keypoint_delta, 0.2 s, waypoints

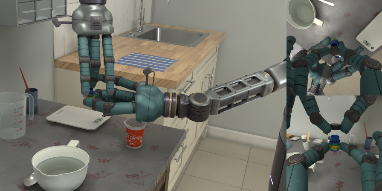R -135 447 1154, -100 1 6, 6 -1 100, 26, tips 0 -28 231, 37 124 232, 0 26 235, -37 124 232. L -143 375 1160, 1 100 -8, -28 8 96, 24, tips 0 27 231, 37 -125 232, 0 -25 235, -37 -125 232. Camera 641, 2 34 94, 100 -7 0

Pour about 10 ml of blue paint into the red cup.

R500500500502500515500501484t500524490i500501500m500459481r500501500 L497527499506499486498501514t500489496i500500500m500518494r500500500
